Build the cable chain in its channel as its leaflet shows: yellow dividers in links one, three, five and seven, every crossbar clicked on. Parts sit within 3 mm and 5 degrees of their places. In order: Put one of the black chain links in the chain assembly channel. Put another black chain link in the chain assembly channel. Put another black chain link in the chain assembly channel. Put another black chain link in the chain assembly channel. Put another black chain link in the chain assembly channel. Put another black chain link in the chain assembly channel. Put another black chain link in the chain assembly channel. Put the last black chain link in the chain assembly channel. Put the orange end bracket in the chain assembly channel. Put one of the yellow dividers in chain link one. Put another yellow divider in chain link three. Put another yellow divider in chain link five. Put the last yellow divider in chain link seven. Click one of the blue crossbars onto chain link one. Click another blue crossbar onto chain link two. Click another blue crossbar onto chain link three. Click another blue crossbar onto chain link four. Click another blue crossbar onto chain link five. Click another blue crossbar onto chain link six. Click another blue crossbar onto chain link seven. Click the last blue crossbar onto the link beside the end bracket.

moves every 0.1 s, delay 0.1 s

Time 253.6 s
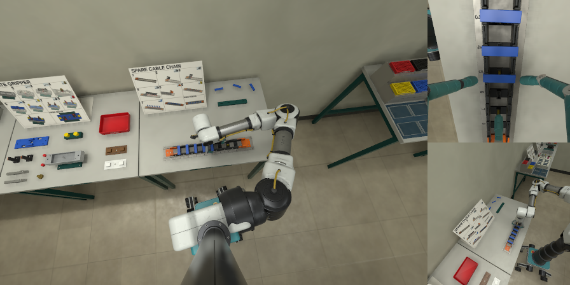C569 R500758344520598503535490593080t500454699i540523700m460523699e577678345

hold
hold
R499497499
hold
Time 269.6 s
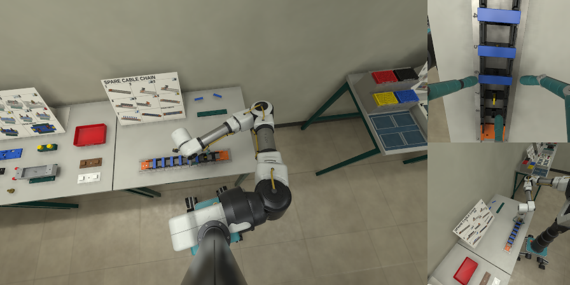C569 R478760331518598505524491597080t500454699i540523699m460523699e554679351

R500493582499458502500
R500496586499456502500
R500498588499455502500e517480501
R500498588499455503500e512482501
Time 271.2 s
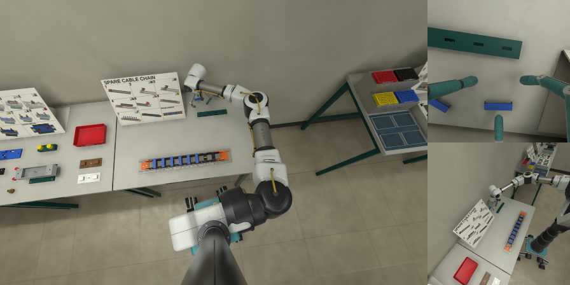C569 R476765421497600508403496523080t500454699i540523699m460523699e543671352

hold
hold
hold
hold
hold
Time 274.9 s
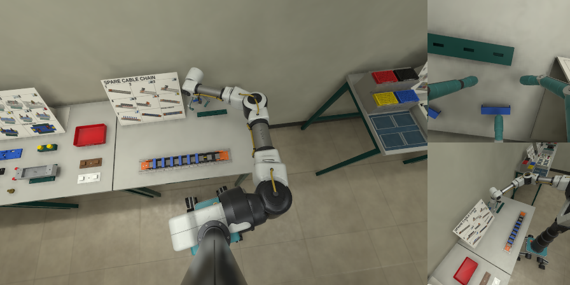C569 R473766417497600508403496522080t500454699i540523699m460523700e543671352

R495474515504502501500
R491476530507503502500
R488488540509503502500
R488501541509503502500
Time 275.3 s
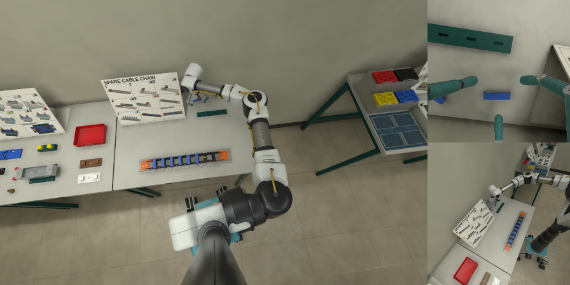C569 R471759425496599514403493525080t500454699i540523699m460523700e539668353

R491514528507503502500
R495519515
R498516505
R500509501502500500500
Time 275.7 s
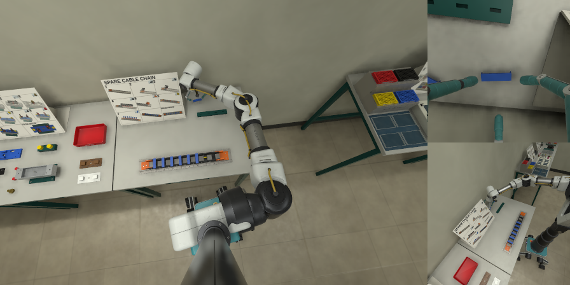C569 R469764433495598519404490527080t500454699i540523699m460523700e533672351

hold
hold
hold
hold
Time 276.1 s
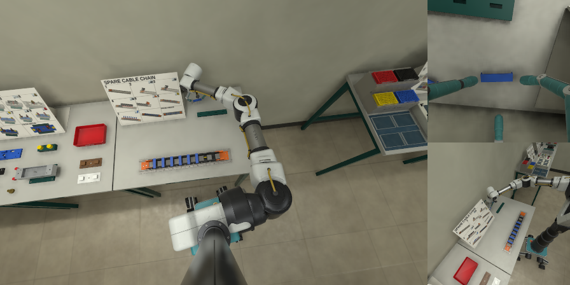C569 R469765433495598520404490526080t500454699i540523699m460523700e533673351

R501499500500499500500
R502500502500498500500
R502504502
R501508500500498500500
R501511499e492505498
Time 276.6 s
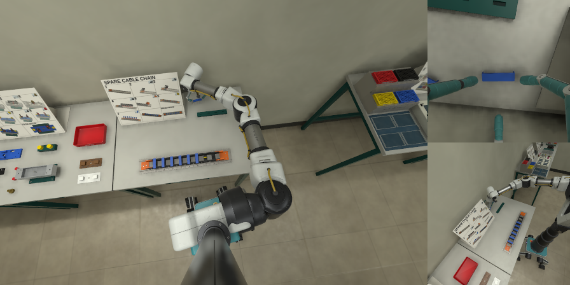C569 R469767434494598520404489524080t500454699i540523699m460523700e532674351

R500511499
R500509499
R499506498t500503501i498499500m503498500
R500503498t500503500i497498500m504498499
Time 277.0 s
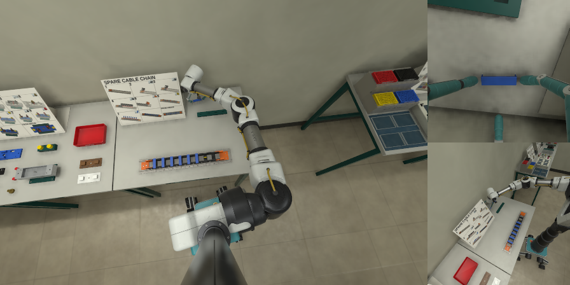C569 R470770434494598520403490524078t500455699i540523699m461523700e531675350

Rt500507499i490494499m510494498
Rt500501500i499500500m501500500
Rt500506500i494497500m506497500
Rt500511499i489493498m511494498
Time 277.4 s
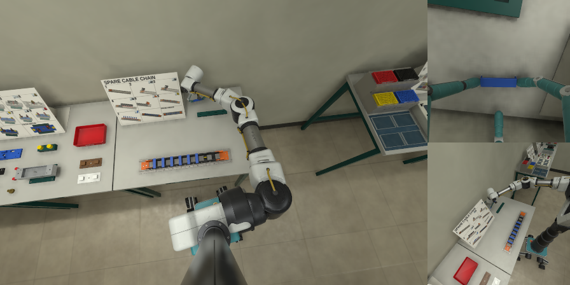C569 R470771434494598520403490524067t500459699i535521699m467520699e531676350

Rt500515497i482489496m518489496
Ri485488496m512492497
Rt500516497i484483496m509494498
Rt500515498i486481496
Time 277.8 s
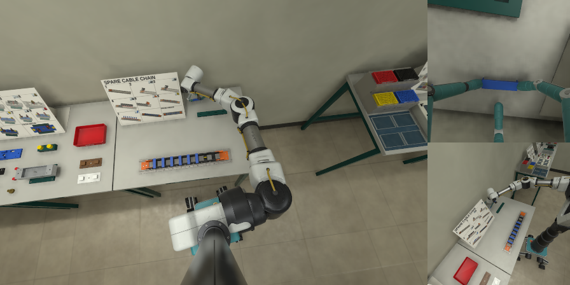C569 R470771434494598520403490524048t500464698i529524699m484509695e531676350

Ri487480496m503499500
hold
R500496498
R500487498
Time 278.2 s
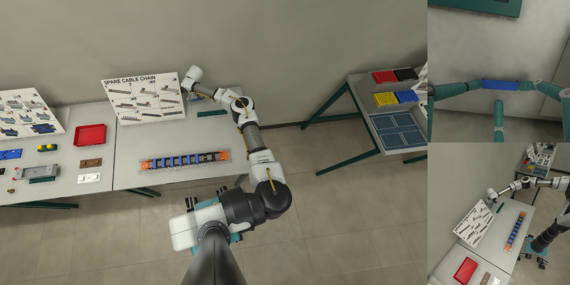C569 R470771434494598520403490524046t500464699i529523699m487508695e531676350

R500475496500502500500i487479496
R502461486500510500500
R504452472500519500500
R507458451500527500500e546475506
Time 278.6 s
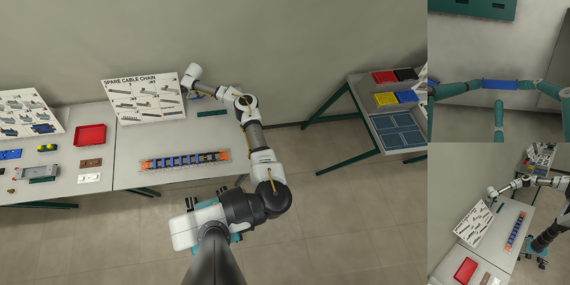C569 R470762431496598520406489531046t500464699i531523699m487508695e537671352

R511470434500532500500e548479504
R513485422499535500500
R514493417499536500500i487479496
R514497416499536500500
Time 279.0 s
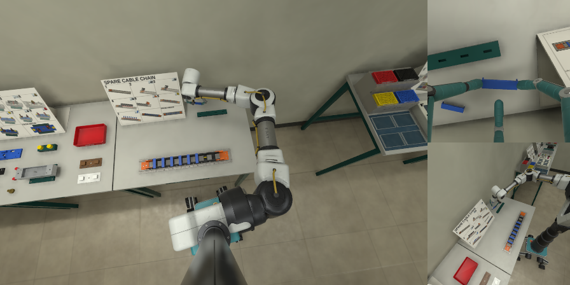C569 R474754410503598521423489562047t500464699i531522699m487508695e552665353

R514499416499536500500e528503496
R514499416499535500500e523504496
R514500416499536500500e518507496
R514500416499536499500e514510496
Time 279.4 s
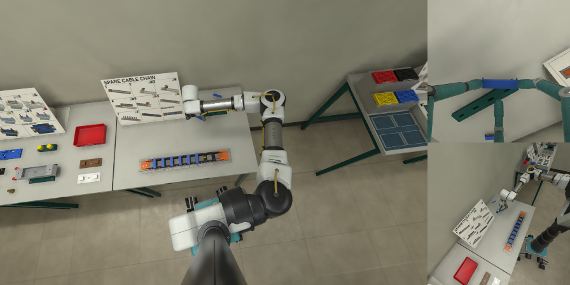C569 R479754384510598519452488587047t500464699i532522699m487508695e560666352

R514500416498536499500e512512496
R514499417498536500500e510511496
R515499417499536500500e508512496
R515500417499535500500e506514496
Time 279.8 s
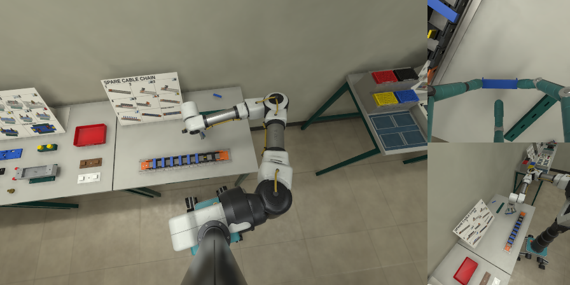C569 R484754358515598512488489599047t500464699i532522699m487508695e564670351

R515501419499535499500
R513505426499532499500
R511509436499529499500
R508516455499521500500
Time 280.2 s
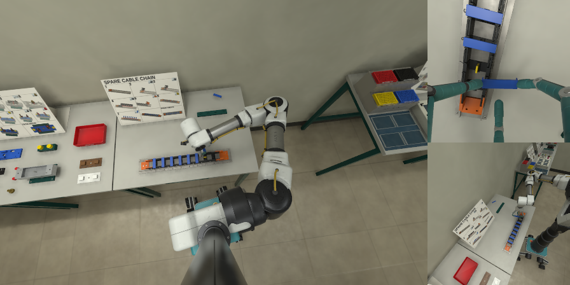C569 R489756334519598506523490597047t500464699i532522699m487508695e564676350

R505520473500514500500i486479495
R502517488
hold
hold
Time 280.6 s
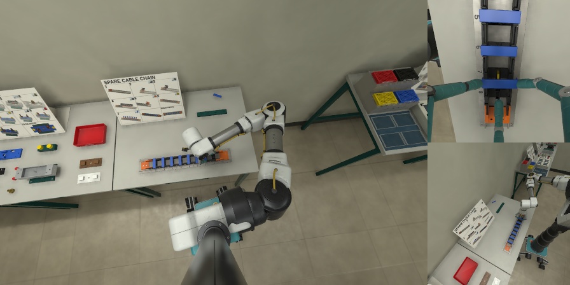C569 R491761328519598504535490593047t500464699i532521699m487508695e564681348

hold
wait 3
R500500497500501500500
R501501497
R501502496
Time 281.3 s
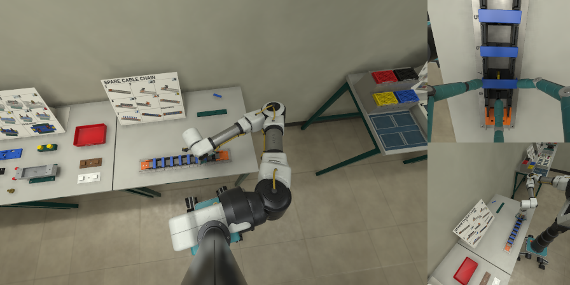C569 R491762327519598503535490593047t500464699i532521699m487508695e564681348

R500503497
R499505498
R499507499
R499508499
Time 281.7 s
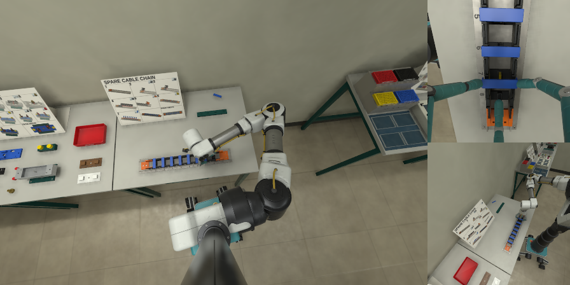C569 R491763327520598503536490593047t500464699i532521699m487508695e564682348

R499508499
R499507499
R499505499
R500504499
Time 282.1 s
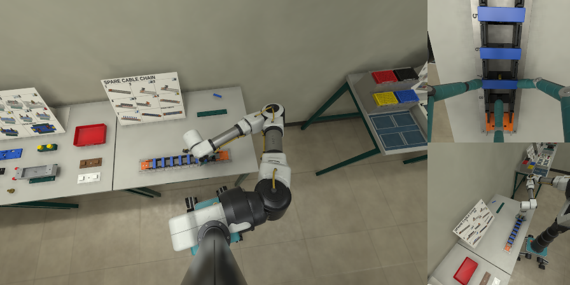C569 R491765327519598503536490593047t500464699i532521699m487508695e564684348

hold
R500500499
R500498499e502496501
R500496499e501495501
R500495498e501494501
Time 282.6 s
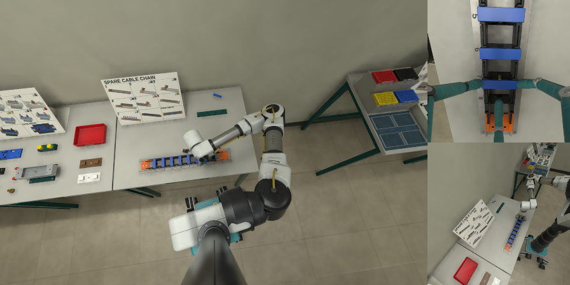C569 R491765327519598503536490593047t500464699i532521699m487508695e564683348

R500495498
hold
hold
hold
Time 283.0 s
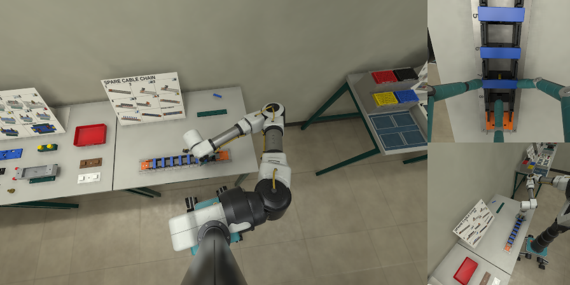C569 R491765327519598503536490593047t500464699i532521699m487508695e564682348

R499500499
R499502499t500511498i487487497
Rt500504499i496495499
Rt500499500i501500500
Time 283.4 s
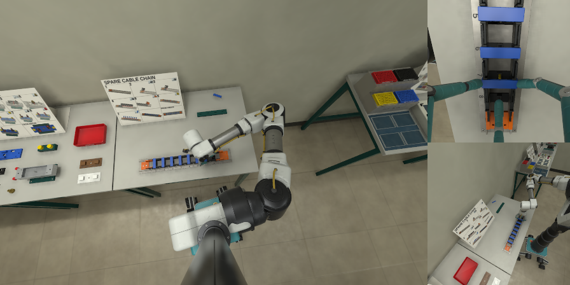C569 R491765327519598503536490593047t500463699i532522699m487508695e564683348

R500500499t500499500i502500500m499501500
Rt500498500i502500500m498501500
Rt500498500i502500500m497502500
Rt500494500i505502500m492504501
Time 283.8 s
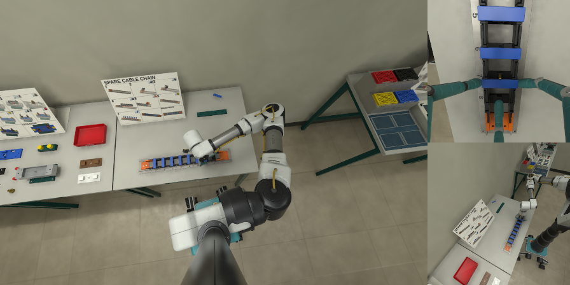C569 R491765327519598503536490593052t500461699i535523699m486509695e564683348

Rt500491500i509503500m481511503
Rt500494500i507502500m479512503
Rt500499500i502500500m484509502
Ri498498500m492504501
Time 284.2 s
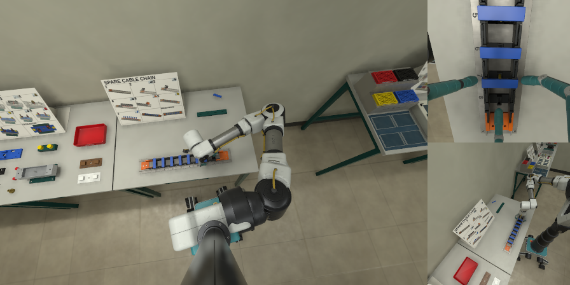C569 R491766327519598503536490593078t500453699i543525699m465520698e564683348

hold
hold
hold
R499497499
R499489502500499500500m499501500
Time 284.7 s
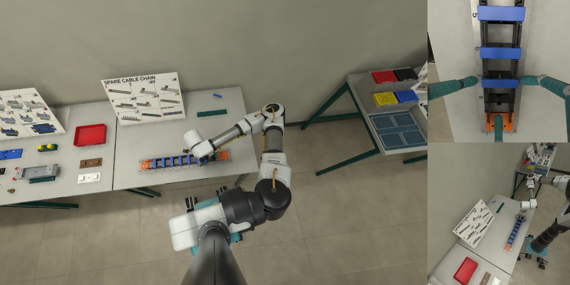C569 R491765327519598503536490593080t500454699i541524699m461523699e564683348

R500480509500497500500
R501477528500494501500
R503481549500490502500
R504487568500488502500
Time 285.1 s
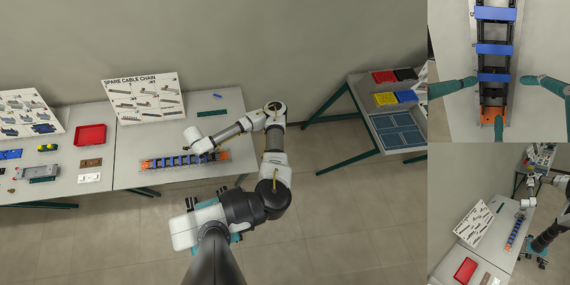C569 R491760334518598504531490595080t500454699i541524699m460523699e567678349

R506493578499486502500e521481499
R506496583499485502500e516481500
R506498584500484502500e512484500
R506498584500484503500e506487501
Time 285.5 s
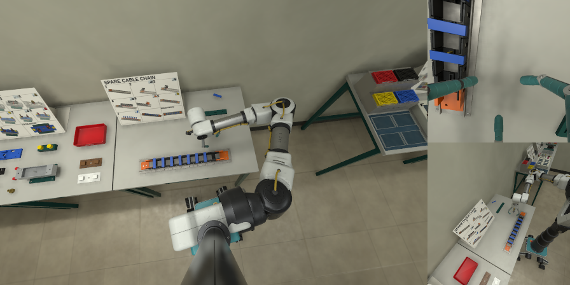C569 R493758359515599505516492598080t500454699i541524699m460523699e572672348

R506498584500484503500e500490502
R506498585500484503500e495492503
R506498584500484502500e489494504
R506498584500484502500e481496506
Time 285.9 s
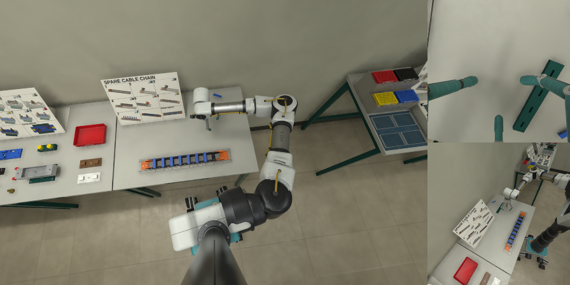C569 R494758386512599506499494600080t500454699i541524699m460523699e570669349

R506498584500484502500e475496507
R506498584499485502500
R506500582499485502500
R505505575500486502500
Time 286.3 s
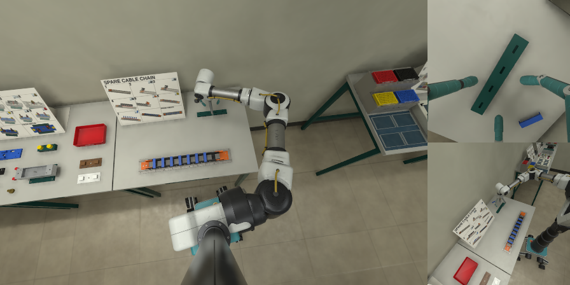C569 R496758413508599506483496598080t500454699i541524699m460523699e560668351

R505511563500487502500
R503518542
R502522522
R500518507501497500500
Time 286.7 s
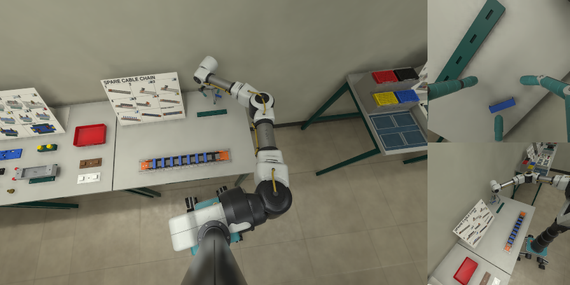C569 R497763429506600505472497596080t500454699i541524699m460523699e546672352

hold
hold
R499500498501500500500
hold
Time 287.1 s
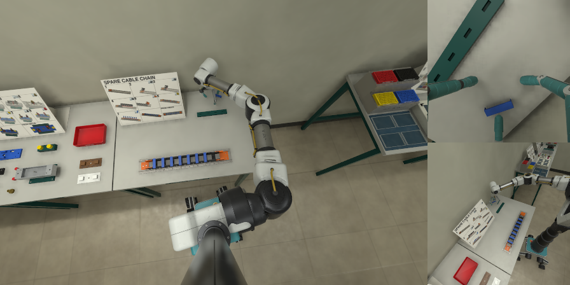C569 R497766430506600506471496596080t500454699i541524699m460523699e545673352

hold
R500504499
R500509499
R500511499
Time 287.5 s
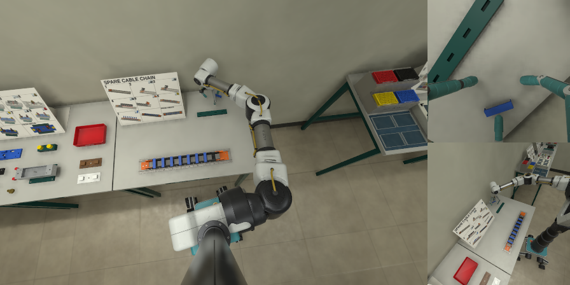C569 R497767430506600506471496596080t500454699i541524699m460523699e545674352

R499510498
R499507498
R499505498
R499502497
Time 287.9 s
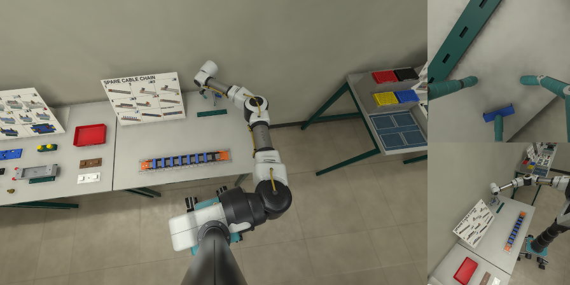C569 R497770430506600506471496596080t500454699i541524699m460523699e544676351

R498500496
R497500495
R495500493m501499501e498498500
R494500492
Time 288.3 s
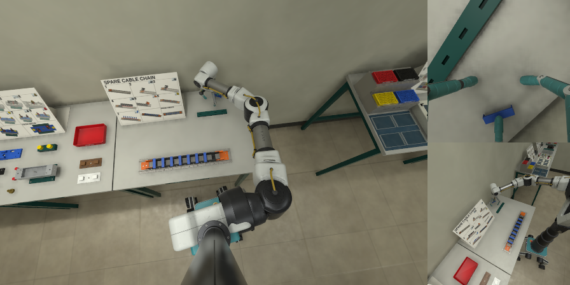C569 R497771430506600507471495596082t500454699i541524699m457525699e544676351

R493500491
R493500491m504498500
R493500492m504498500
R495500493m504497500
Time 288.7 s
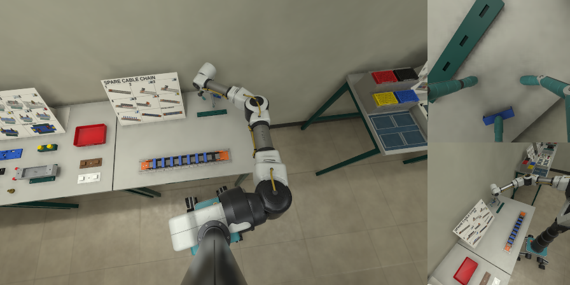C569 R495771428506600507471495596081t500454699i541524699m458524699e545675352

R496499495m504498500
R498497496m504498500
R499494497
R499489498
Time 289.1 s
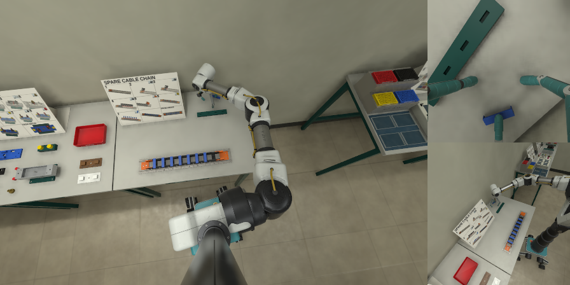C569 R494771427506600506471496596079t500454699i541524699m462522699e545675351

R499485498m499500500
R499487498m498501500
R500491498
Rm498501500
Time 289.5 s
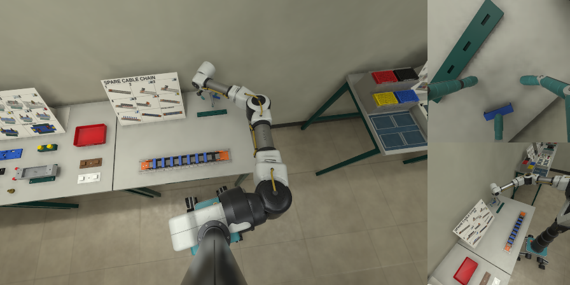C569 R494767427506600506471496596079t500454699i541524699m461522699e546674352

hold
hold
hold
R499489499501499500500
R501480501501496499500
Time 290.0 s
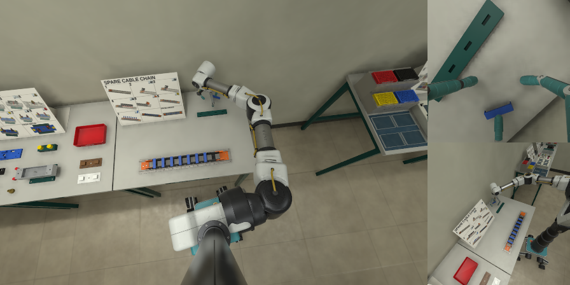C569 R494767427506600506471496596080t500454699i541524699m460523699e547673352

R510473511504487497500
R519476523506478496500
R526488530507472495500
R527502532508472495500
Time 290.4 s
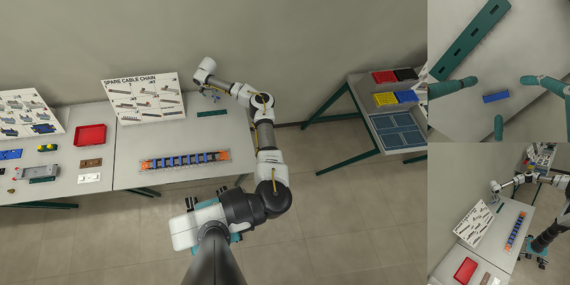C569 R498760433507599513454492588080t500454699i541524699m460523699e550670352

R520514523506479496500e501506499
R511519512
R504515504502494499500
hold
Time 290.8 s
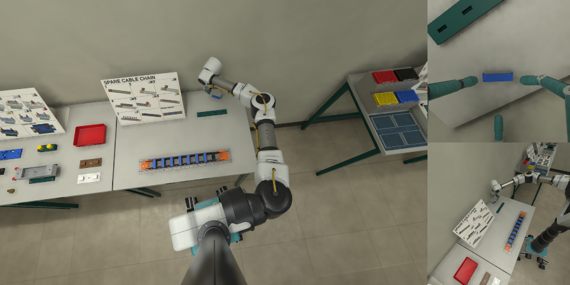C569 R503764439508598519438490578080t500454699i541524699m460523699e550671352

hold
hold
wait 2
R501499500500499500500
R502500501
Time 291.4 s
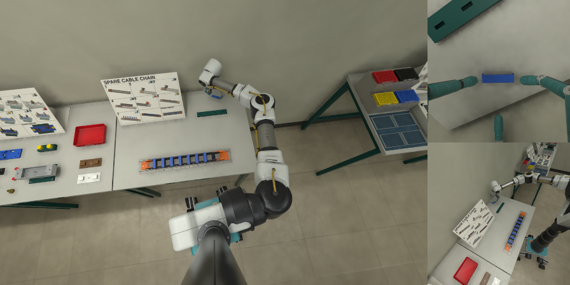C569 R504765439507598519437490577080t500454699i541524699m460523699e550672352

R502504502
R501508500501499500500
R500511499
R500512498
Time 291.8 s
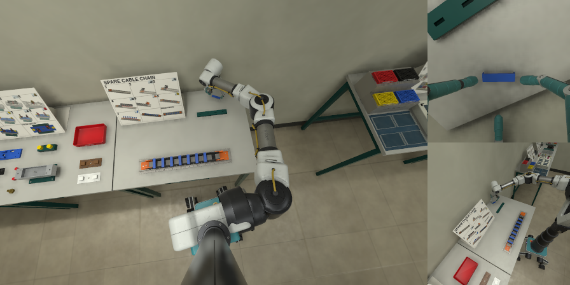C569 R504767440507598519436490576080t500454699i541524699m460523699e550673352

R500509499
R500506499t500503500i498498500m502499500
Ri497498500m503498500
Rt500507500i491495499m510494499
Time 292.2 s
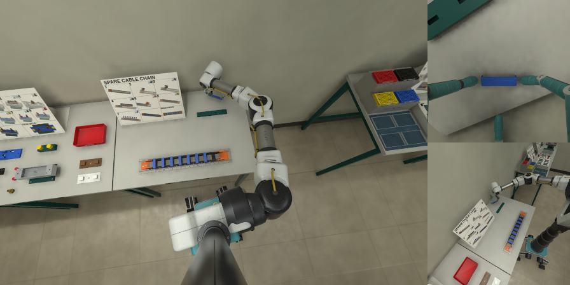C569 R504770441507598520436489576077t500456699i540523699m461523699e549675351

Rt500500501i499500500m501500500
R499499498t500506499i493496499m506497499
Rt500512498i487492498m512493498
Rt500516497i482489496m518490496
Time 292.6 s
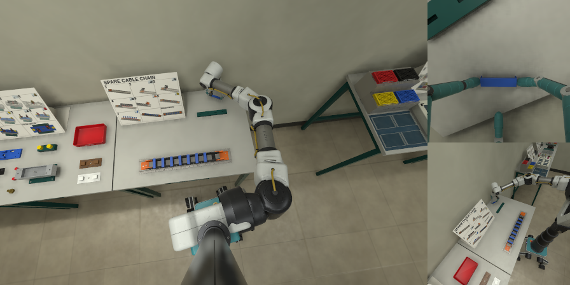C569 R504771441507598520436489576065t500460699i534520699m468519699e549675351

Ri485488496
Rt500516498i484483496m509495498
Rt500515498i486481497m504497500
Ri487480496
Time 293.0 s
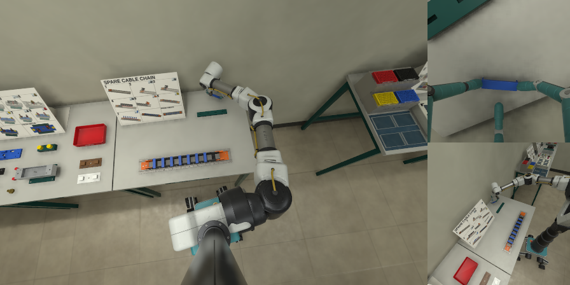C569 R504771441507598520436489576048t500464699i529524699m485509695e549675351

hold
R500496498i487479496
R500486498
R500474496500501500500
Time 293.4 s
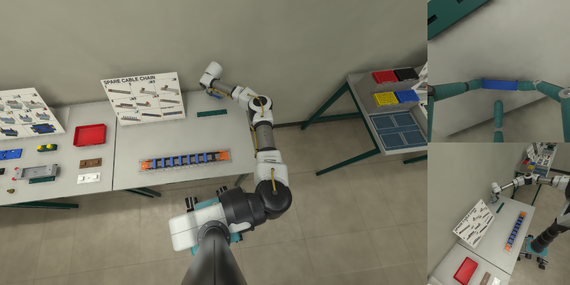C569 R504770440507598520436489576047t500464699i530523699m486508695e549675351

R499460485500506500500
R499452470500512500500i487479495e530475502
R498459449499517500500e541476498
R498471431499520500500e545482495
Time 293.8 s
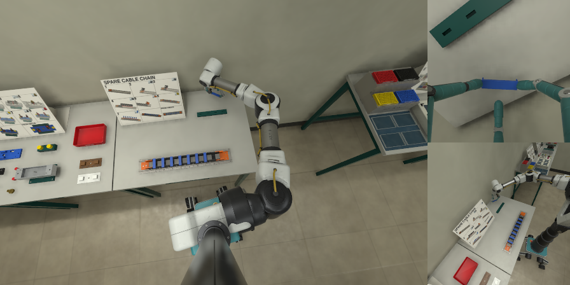C569 R504758434509598519444489582047t500464699i530522699m486508695e558668351

R498486419499522500500e544491492
R497493414499523500500
R497497412499523500500
R497499412499522500500i487478495
